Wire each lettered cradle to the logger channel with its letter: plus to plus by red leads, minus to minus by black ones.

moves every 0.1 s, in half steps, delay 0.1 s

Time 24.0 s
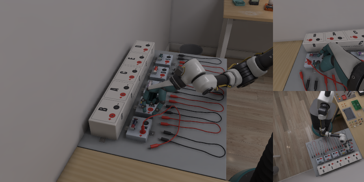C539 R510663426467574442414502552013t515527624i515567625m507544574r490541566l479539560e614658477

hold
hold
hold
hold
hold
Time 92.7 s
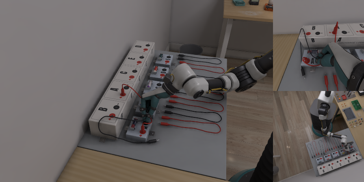C539 R506674425477579443416513552000t515543625i517553626m506543574r490540566l479539560e610659467

Rt502519492i503480492m500500497l500500498
Rt502513494i503485494
Rt501500498i500500499m500500501l501500500
Rt500488499i498512500r500500502l500500501
Rt500485500i498515500m500500503l500500502
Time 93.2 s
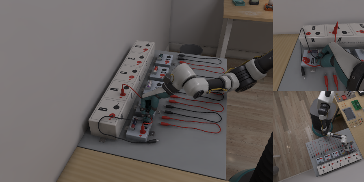C539 R506674425477579443416513552000t515537624i517556625m506543573r490540565l479539559e610659467

Rt500486500i498514500
Rt500493500i499506500
Rt500498500
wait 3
R503494500
R503488500
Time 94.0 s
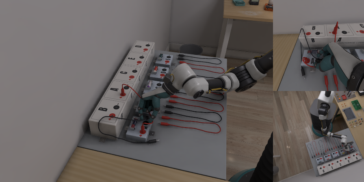C539 R506674425477579443416513552012t515528624i515566625m506544575r490540566l478539560e610659467

R503478500
R504466502
R502472503
hold
hold
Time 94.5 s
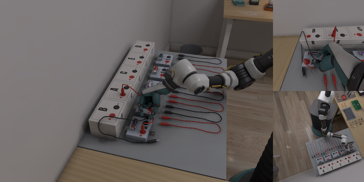C539 R506670425477579443416513552012t515528624i515566625m506544575r490540566l478539560e609658469

R504496499
hold
hold
R506486508i500501500
R508474519
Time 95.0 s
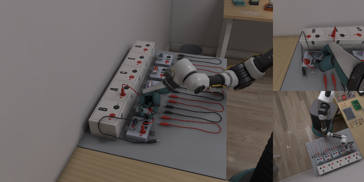C539 R506668427477579443416513552012t515527624i516566625m506544575r490540566l478539560e609657470

R515458534
R520450545
R523444550
R523444545
R514462527
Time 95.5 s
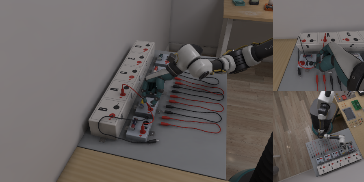C539 R510657437477579443416512552012t515527624i516566625m506544575r490540566l478539560e608646491

R509482509
hold
R500496497
hold
R499496496507500503500i499499500
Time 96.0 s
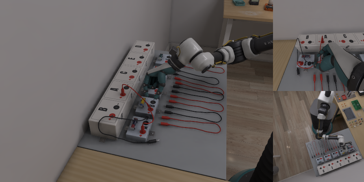C539 R511655438477579444416512552012t515527624i516566625m506544575r490540566l478539560e608642494

R499498488518500504500
R495500479535498504500
R489500468550494498500
R488500462559490492500
R486502461560484484500
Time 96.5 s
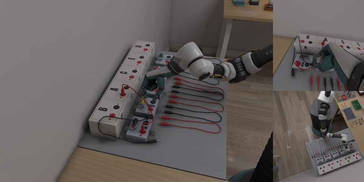C539 R509657433481595476413495548012t515527624i515566625m506543575r490540566l478539560e603655465

R487506465557480476500
R488512467552476473500
R490522473546474475500
R493530480535478480500
R498530487522486486500
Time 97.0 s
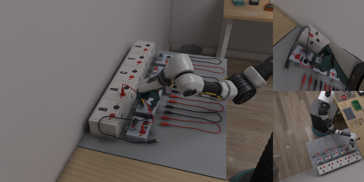C539 R506663428503599513404499528012t515527624i515566625m506543575r490540566l478539560e597650438

R501520494510494493500
R502510499
hold
hold
hold
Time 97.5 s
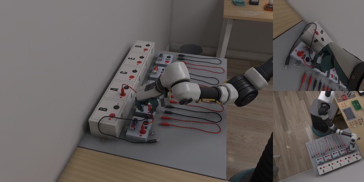C539 R506665427505599515404500527012t515527624i515566625m506543575r490540566l478539560e597650436

R500504497501500502500
R501512494
R501520494503498500500
R501524494504498499500
R503528500504498499500
R505528506
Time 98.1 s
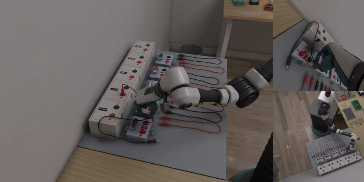C539 R506671426505598518403500526012t515527624i515566625m506543575r490540566l478539560e598652435

R509524516
R511518519
R510510517
R508506514t500501500
R505504511
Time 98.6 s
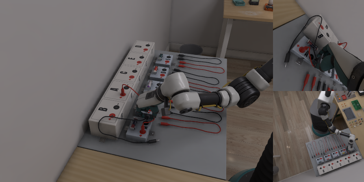C539 R507677431504598518403500525011t515528624i515566625m506543575r490540566l478539560e601655440

R505502506
hold
Rt499499500
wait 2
Rt500504500i501495500
hold
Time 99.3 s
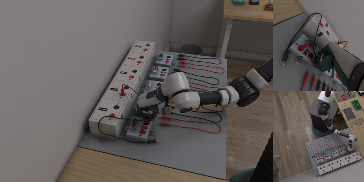C539 R507677432505598518403500525008t516530624i515563626m506543575r490540566l478539560e601655441

Ri501494500
Rt499504500i500494500
Ri500495500
Rt499503500
R503498500t500506499i501492498m500500499r500500499l500500499
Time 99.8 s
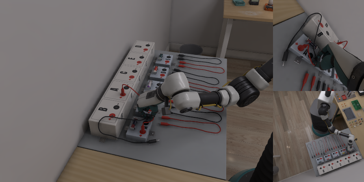C539 R507677432504598518403500525002t515533625i516559626m506543575r490540566l478539560e601655441

Rt501513496i503485495m500500497r500500497l501500497
Rt502518493i504480492
Rm500500497r500500497
Rm500500497r500500497l501501497
Rt501517494m500500497
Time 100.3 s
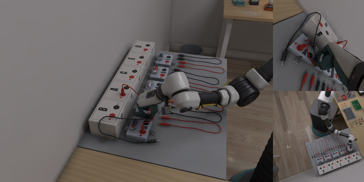C539 R507677433504598519403499526000t515536624i519557626m506544570r490540562l479539556e601655441

Rm500500497r500500497
Rm500500497r500501497l500500498
hold
Ri500481492m500500497r500501497l500500498
hold
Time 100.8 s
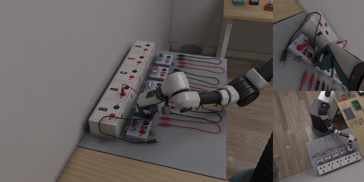C539 R507677432504598519403499526000t514536624i518557626m506544566r490541558l479540553e601655441

Rm500500497r500501498l500501498
hold
hold
R503490493m500501499r500501499l500501499
R502480489
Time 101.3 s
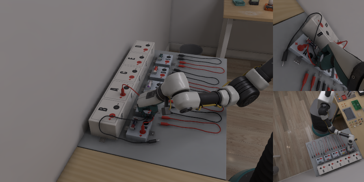C539 R507677432505598519403500526000t514535624i517557626m506544563r490542556l478541551e601655440

R499464481495502504500
R498454480487504509500
R498456487471508518500
R503468498458514523500
R504480502449516525500
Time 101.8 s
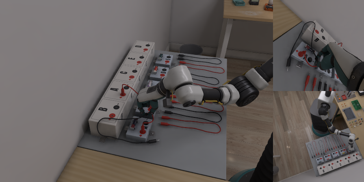C539 R506669427494600500405494532001t514535624i517557626m506545563r490542556l478542551e602655444

R504488502446514524500
R503494500444510521500
R504496499442508515500
R502500499441508510500
R502504499446506507500
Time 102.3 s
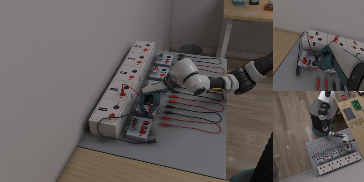C539 R506668426476583450410500544000t513535624i517557626m506545563r490542556l478542551e609658467

R503508500465502503500
R503508500486500501500
R502504499
hold
hold
